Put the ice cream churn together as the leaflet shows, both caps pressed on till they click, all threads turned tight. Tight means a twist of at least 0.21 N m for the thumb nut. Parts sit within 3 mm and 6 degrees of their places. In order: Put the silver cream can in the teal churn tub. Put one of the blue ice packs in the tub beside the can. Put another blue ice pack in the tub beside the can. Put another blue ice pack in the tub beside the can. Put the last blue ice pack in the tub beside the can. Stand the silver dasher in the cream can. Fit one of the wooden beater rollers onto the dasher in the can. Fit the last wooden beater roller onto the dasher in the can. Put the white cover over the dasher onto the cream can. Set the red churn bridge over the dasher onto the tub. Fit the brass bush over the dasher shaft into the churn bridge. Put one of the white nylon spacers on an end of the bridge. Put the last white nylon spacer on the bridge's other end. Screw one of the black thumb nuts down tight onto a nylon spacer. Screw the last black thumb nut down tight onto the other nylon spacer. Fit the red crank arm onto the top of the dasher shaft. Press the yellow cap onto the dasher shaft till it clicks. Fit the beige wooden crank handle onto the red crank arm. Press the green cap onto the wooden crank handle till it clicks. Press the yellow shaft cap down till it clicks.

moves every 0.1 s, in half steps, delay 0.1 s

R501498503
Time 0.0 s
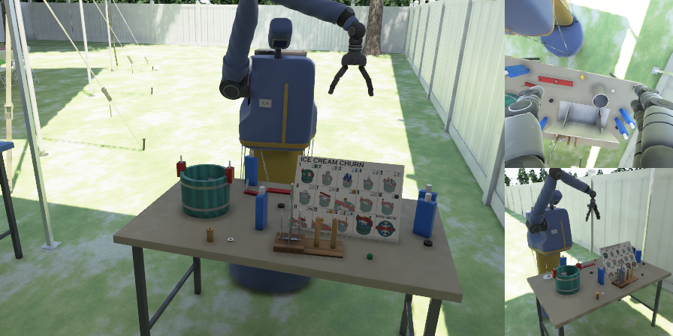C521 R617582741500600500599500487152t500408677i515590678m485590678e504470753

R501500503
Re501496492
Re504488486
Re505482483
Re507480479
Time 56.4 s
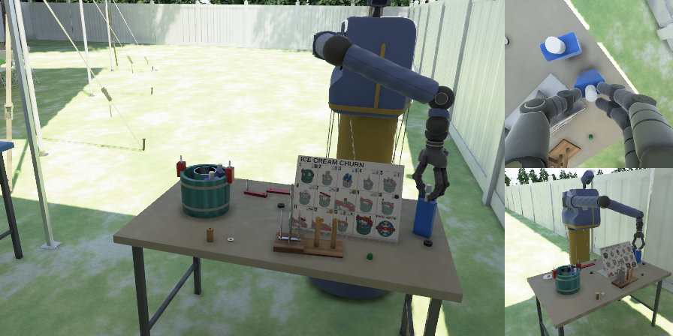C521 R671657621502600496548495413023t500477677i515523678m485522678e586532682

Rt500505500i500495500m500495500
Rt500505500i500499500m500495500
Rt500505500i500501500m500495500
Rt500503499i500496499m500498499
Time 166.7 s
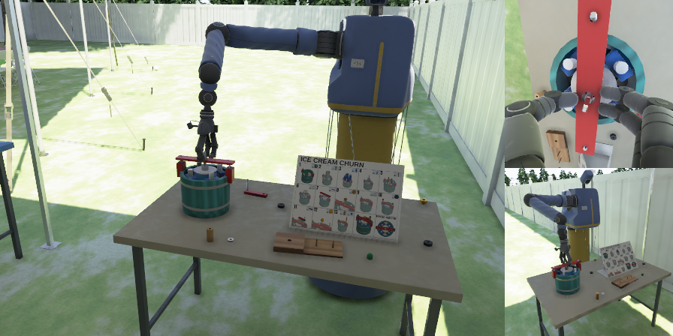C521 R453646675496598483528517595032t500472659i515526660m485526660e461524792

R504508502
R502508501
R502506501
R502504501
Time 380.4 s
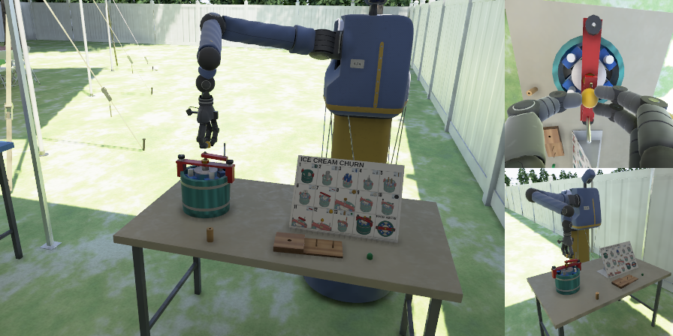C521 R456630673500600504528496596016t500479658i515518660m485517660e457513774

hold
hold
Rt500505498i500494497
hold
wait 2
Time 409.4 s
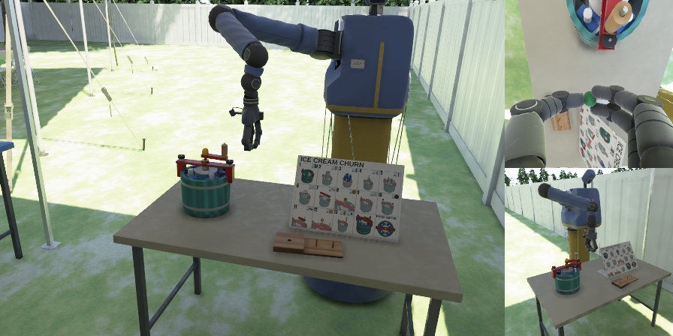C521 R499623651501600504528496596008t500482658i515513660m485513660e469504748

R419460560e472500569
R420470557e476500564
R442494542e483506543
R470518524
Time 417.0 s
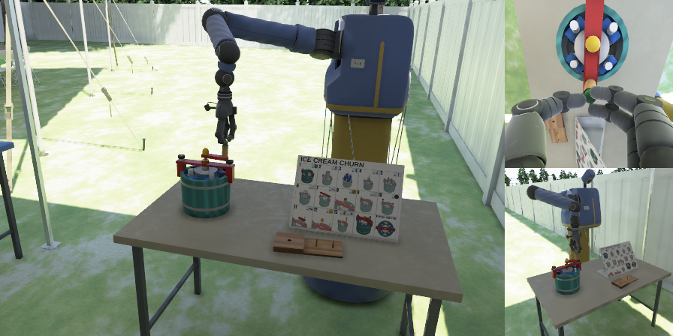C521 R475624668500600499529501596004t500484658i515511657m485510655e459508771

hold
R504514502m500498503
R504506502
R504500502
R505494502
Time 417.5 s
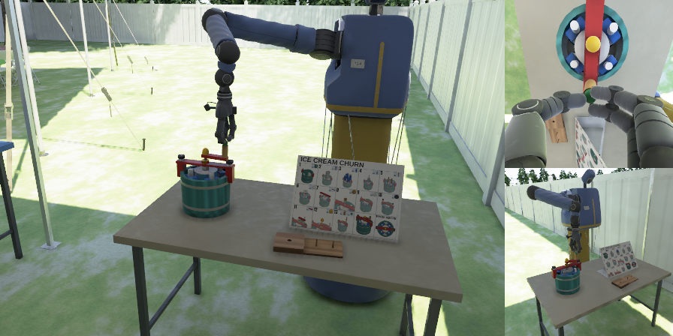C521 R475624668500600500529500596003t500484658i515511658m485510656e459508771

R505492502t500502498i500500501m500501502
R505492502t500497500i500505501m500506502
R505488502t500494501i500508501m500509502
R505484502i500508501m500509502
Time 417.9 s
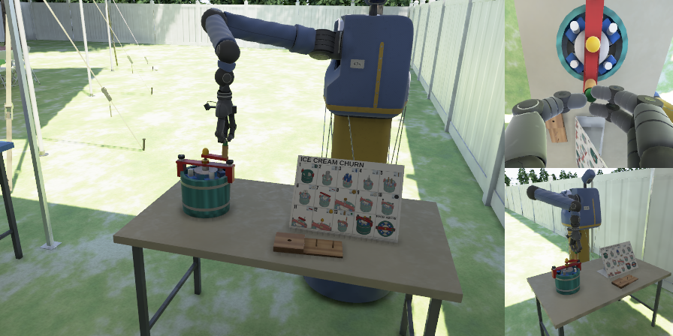C521 R475623668500600500529500596006t500484658i515513659m485513659e459508771

R504486502m500505501
Ri500502500
Rt500499500
hold
hold
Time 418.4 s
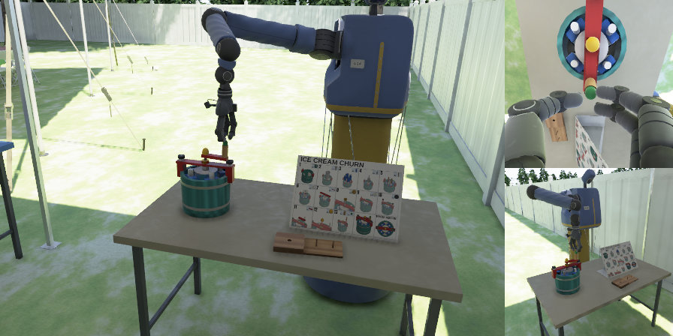C521 R475621668500600500529500596018t500479659i515520660m485519660e459507772

hold
R503496503
hold
R501498503
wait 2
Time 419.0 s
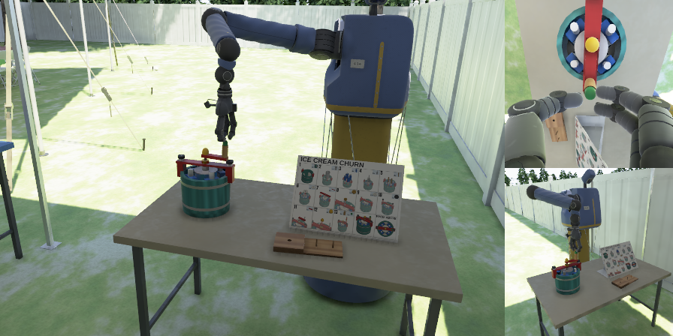C521 R475621668500600500529500596018t500479659i515520660m485519660e459508772

R504496502
Rt500496500i500504500m500504500
hold
hold
hold
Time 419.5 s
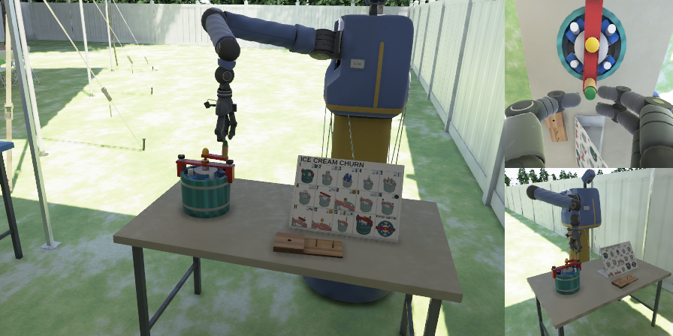C521 R475621668500600500529500596024t500476659i515523660m485523660e459508772

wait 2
R504502502503500499500e505498485
R503510503507500499500e509498469
R502518501509500500500e508500471
R501524503
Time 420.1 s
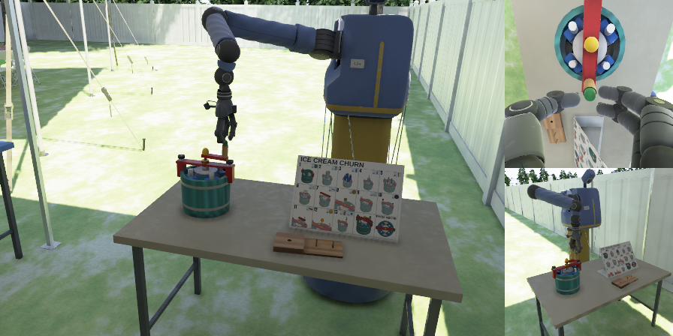C521 R475623668501600503529497596026t500475659i515524660m485523660e460507769

R501518503
R503506503
hold
R504496502500500500500
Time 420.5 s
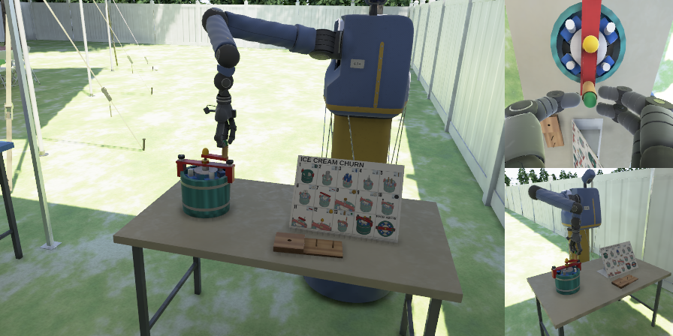C521 R474627668501600505529495596026t500475659i515524660m485523660e460508767

Rt500507500i500495500m500495500
hold
Ri500495500m500495500
Rt500503500i500495500m500495500
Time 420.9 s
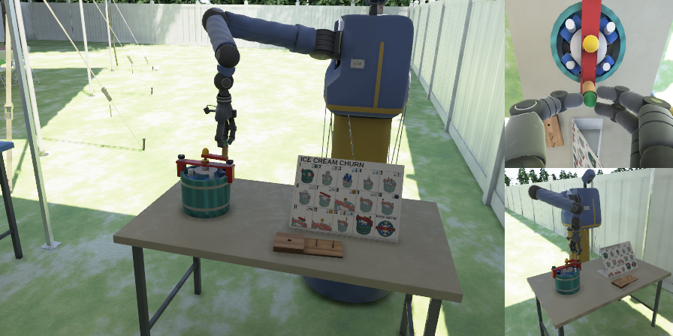C521 R475627668501600505529495596016t500481659i515520660m485519660e460508767

Rt500502500i500495500m500495500
Rt500498500i500495500m500495500
Rt500499499i500499499m500499499
Rt500503497i500498498m500498498
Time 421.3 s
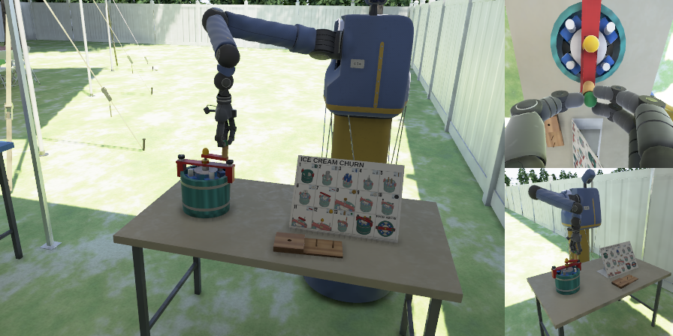C521 R475627668501600505529495596012t500481659i515515661m485515661e460508767

Rt500508496i500497498m500496497
Rt500509495i500495497m500494497
Rt500508496
Rt500508496i500493497
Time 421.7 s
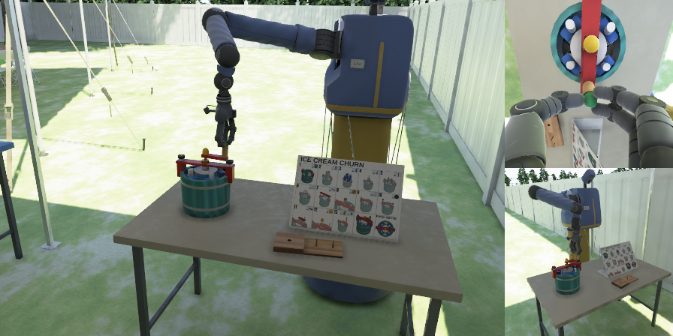C521 R474627668501600505529495596011t500482658i515516660m485515660e460508767

hold
hold
R502492501
R499488502
R497486501
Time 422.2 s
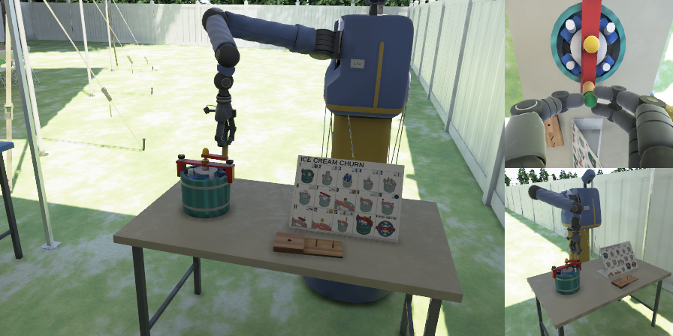C521 R474626668501600505529495596011t500482658i515516660m485515660e460508767

R498486504
R498486504m500493497
R498490504t500506497i500497499m500495498
R499492502
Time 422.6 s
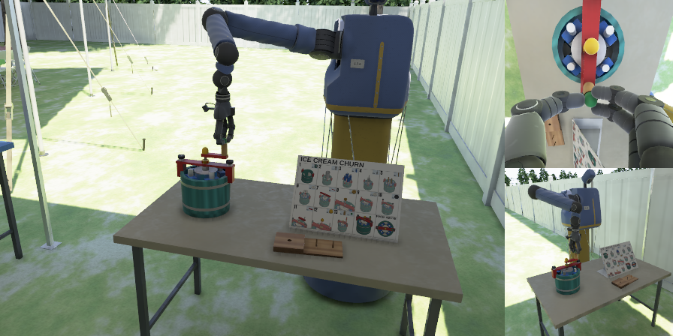C521 R473625668501600505529495596009t500483658i515513659m485515660e460507768

hold
Ri500496498m500494498
Rt500507496m500493497
Rt500508496i500495497
R505498502
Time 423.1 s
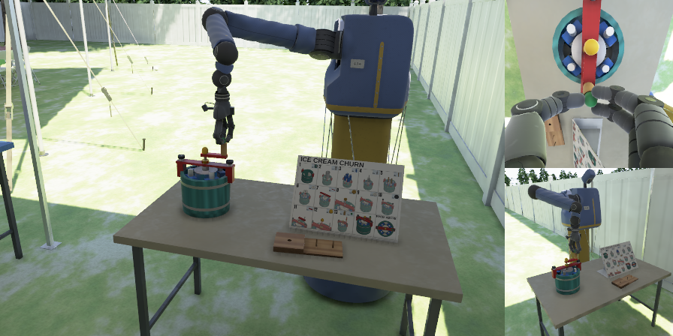C521 R473624668501600505529495596009t500483658i515513660m485515660e460507768

R506500501t500509496m500492497
R506502501i500494498
R509504500
R509504500
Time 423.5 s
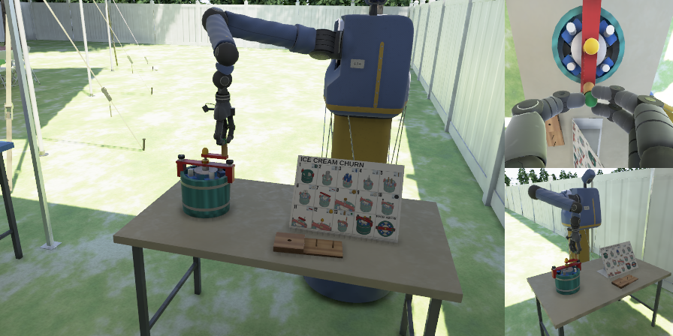C521 R473625668501600505529495596008t500484659i515513660m485515660e460507768

R506502501
R506500501
R505500502t500506496i500496498m500494497
R504500502t500502499i500499499m500498499
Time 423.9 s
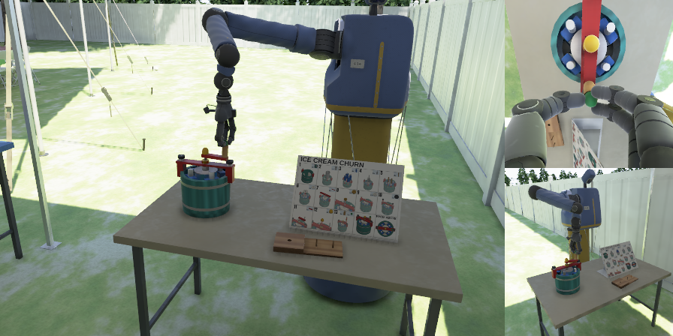C521 R474627668501600505529495596008t500484659i515513660m485515661e460508767

Rt500499500i500501500m500501500
Rt500498500i500502500m500502500
Rt500497500i500503500m500503500
Rt500496500i500505500m500505500
Rt500493500i500511501m500509500
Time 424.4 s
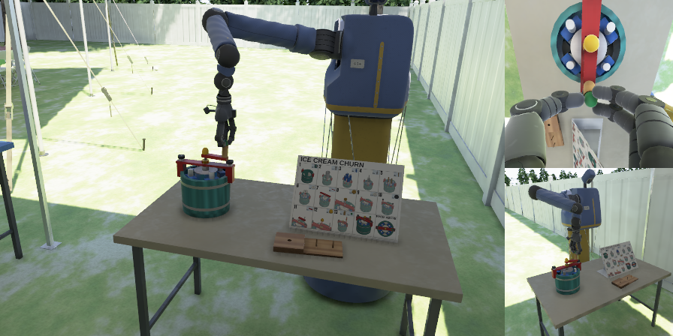C521 R474627668501600505529495596012t500481659i515514659m485517661e460508767

Ri500511501m500509500
Ri500507501m500506500
Ri500501500m500500499
hold
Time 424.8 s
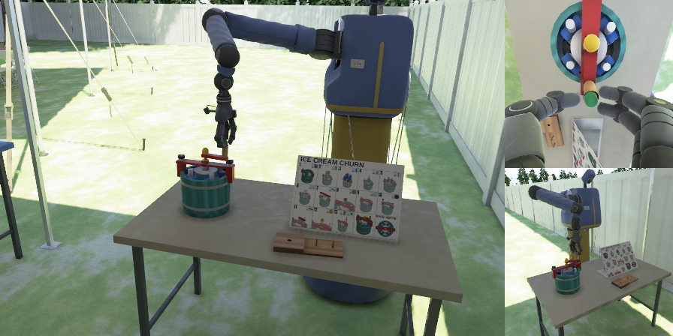C521 R475627668501600505529495596028t500475659i515525660m485526661e460508767

Rt500501500m500498500
Ri500499500
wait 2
R504472502
R497452503t500504500i500496500m500496500
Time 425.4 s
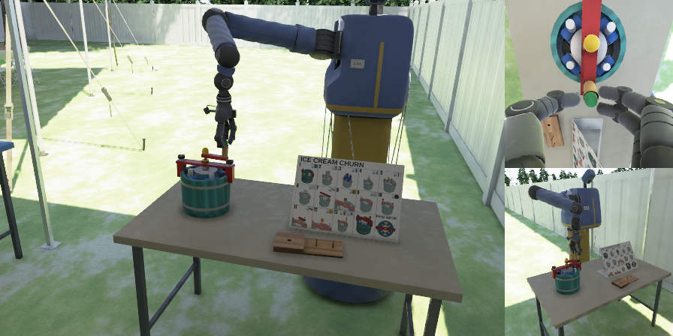C521 R474627668501600505529495596026t500475659i515524660m485524660e460508767

R468456512497500501500i500495500m500495500
R437482525496500500500t500504500i500495500m500495500e488506536
R419508530496500500500t500503500i500495500m500495500e486514542
R423528527495500502500t500503500i500495500m500495500e487522536
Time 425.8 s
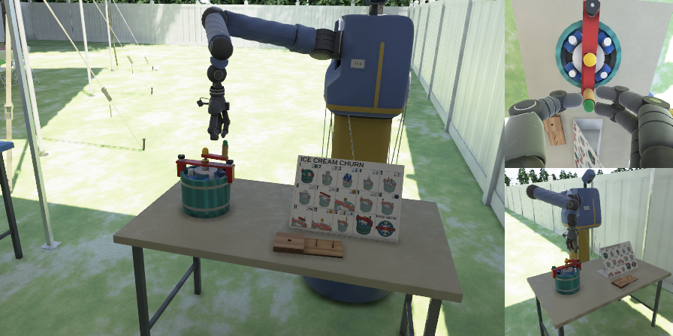C521 R465620671501600503529497596017t500479659i515519660m485519660e459507773

R447540521t500503500
R475536511t500499500i500499500m500499500
R494520504t500502498i500498499m500498499
R501504503497500501500t500502500i500499500m500499500
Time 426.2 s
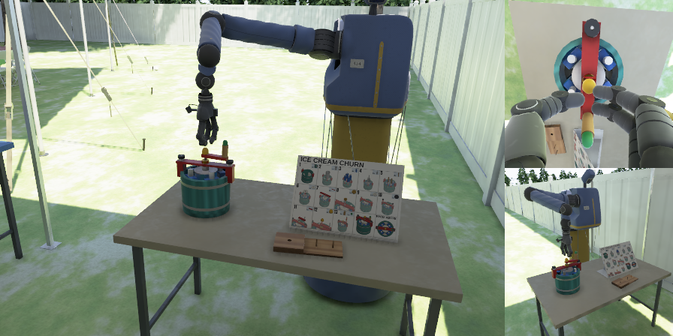C521 R455628674500600501529499596012t500481659i515515660m485515660e457511778

Rt500503499i500498499m500498499
R503498503t500505497i500496498m500495498
Rt500501500i500501500m500500501
Rt500499501m500502501
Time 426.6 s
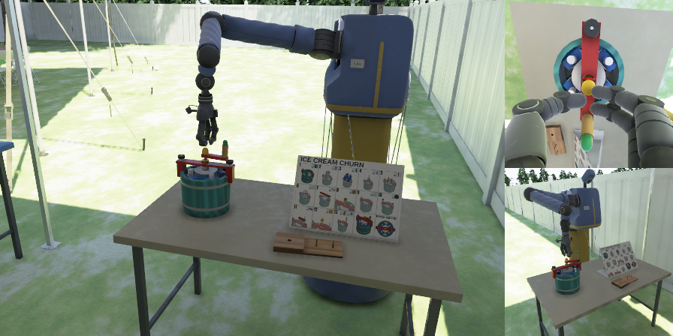C521 R455629675500600500529500596004t500486657i515512659m485512659e457512779

hold
Ri500501501m500501500
hold
R497506501
R492516499
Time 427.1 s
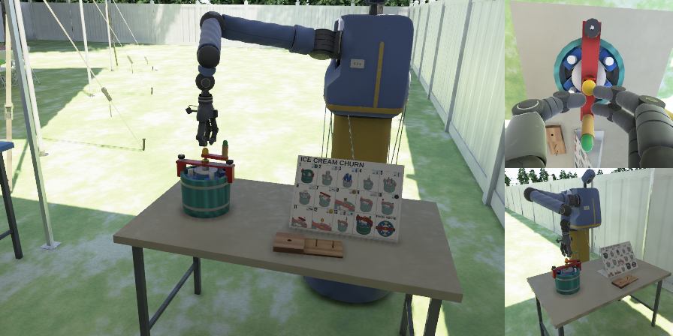C521 R455629674500600500529500596008t500484658i515515660m485515660e457512779

R494518499
R500514500
R504508502
R503506503
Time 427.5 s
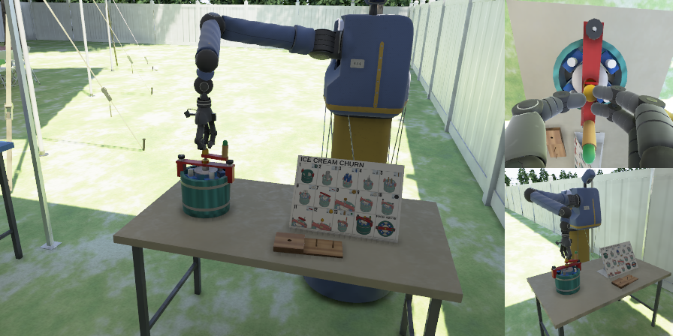C521 R453633674500600500529500596008t500484658i515515660m485514660e457513778

R503508503
R504512502t500501500
R504514502502500501500
R503516503t500503500i500500502
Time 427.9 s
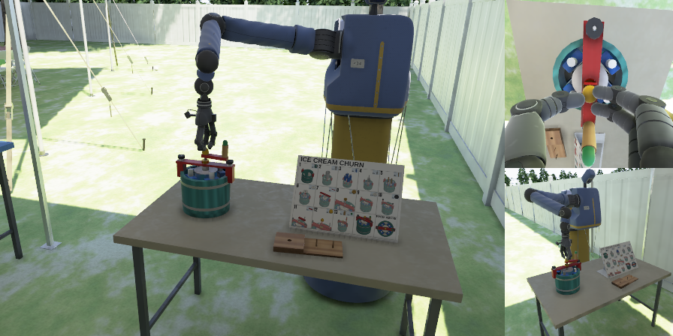C521 R454634674500600500529500596010t500482659i515515659m485515660e457513778

R503516503t500503499i500500501m500499500
Rt500504499i500499501m500498500
hold
Rt500504499
R503512503
R503508503
R503502503
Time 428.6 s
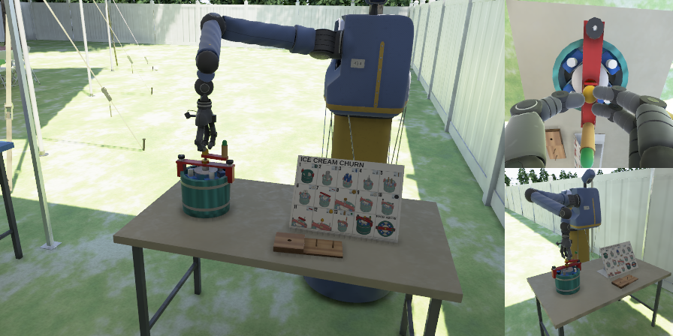C521 R453634674499600500529500596011t500482658i515515658m485516659e457514777

R503494503
R505490504
R505490504t500501499i500499500m500499499
R505490504t500497500i500503500m500503500
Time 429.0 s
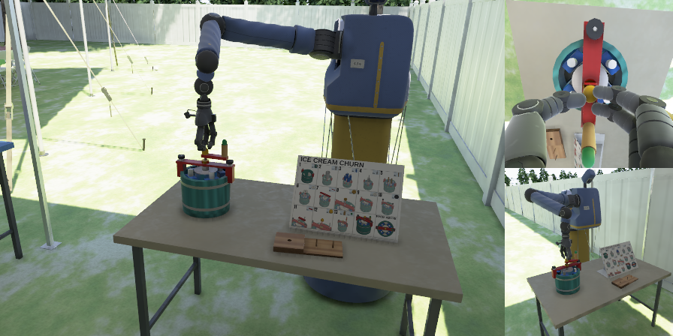C521 R453633674500600501529500596008t500485658i515515660m485515660e457513777

R504486502t500494501i500505501m500505501e502496496
R504482502m500505501e502494495
Re502496495
Ri500501500
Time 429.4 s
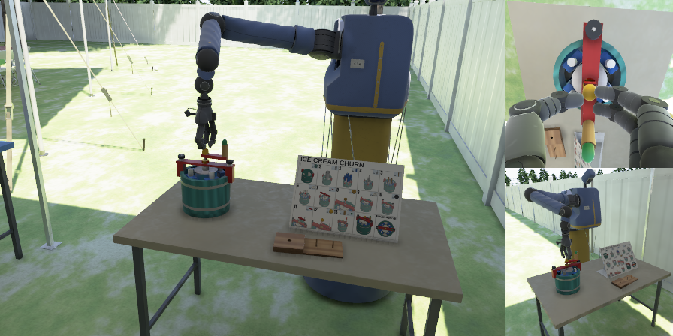C521 R454631674500600501529500596016t500480658i515518660m485518660e457512778

hold
hold
R505474504
R509452508t500496500i500504500m500504500
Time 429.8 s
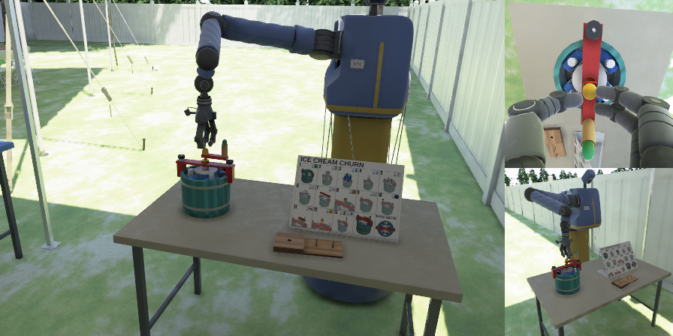C521 R454631674500600501529499596018t500479659i515519660m485520660e457512778

R525434522t500489501i500511500m500511500
R540428537
R551432549t500493500e494484548
R557438554
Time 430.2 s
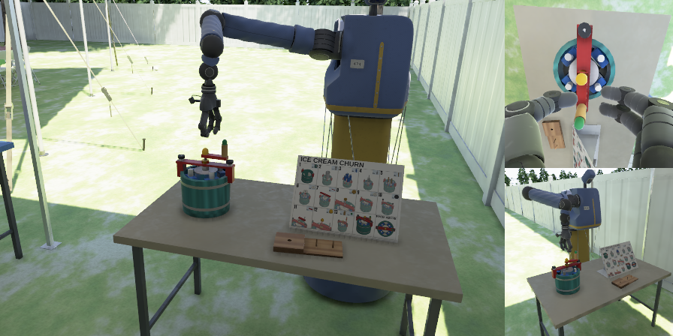C521 R459618679499600500529500596037t500469659i515529660m485529660e456509784

R556444551
R553450549e496496540
R545458542e500484530
R537466534e503478523
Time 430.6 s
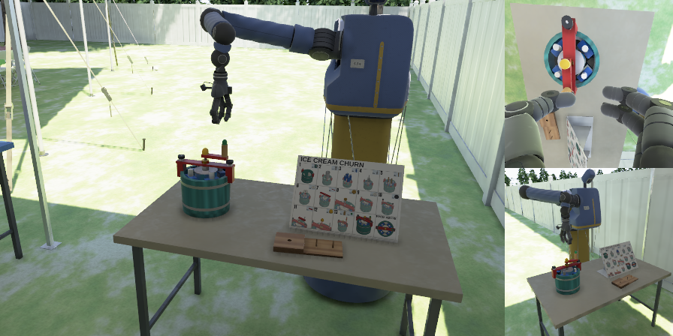C521 R470607690499600499529501596040t500468659i515530660m485531660e455507795

R523478521e503482512
hold
hold
hold
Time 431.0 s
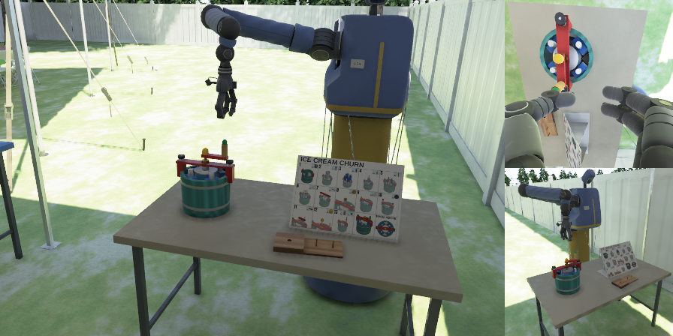C521 R473603693499600500529500596040t500468659i515530660m485531660e456504798

hold
hold
hold
hold
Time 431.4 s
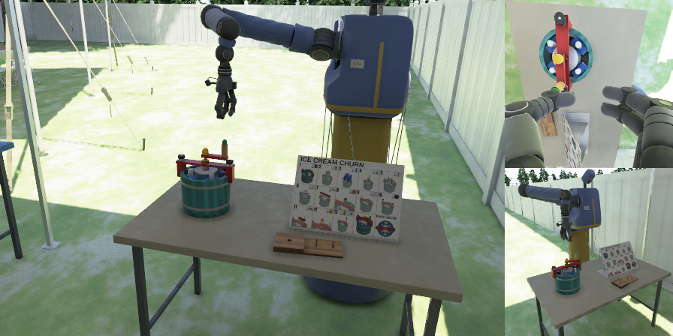C521 R473603693500600501529500596040t500468659i515530660m485531660e456504798

hold
hold
hold
hold
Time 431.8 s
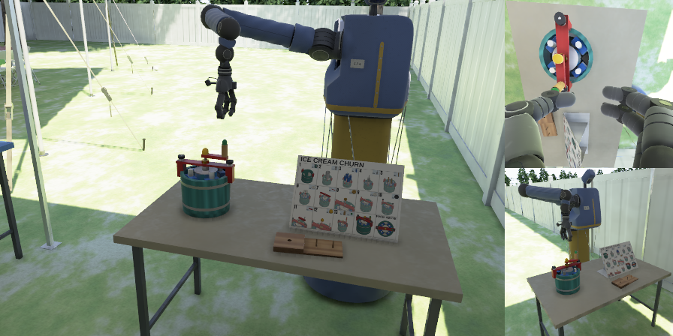C521 R473603693500600501529500596040t500468659i515530660m485531660e456504798

done
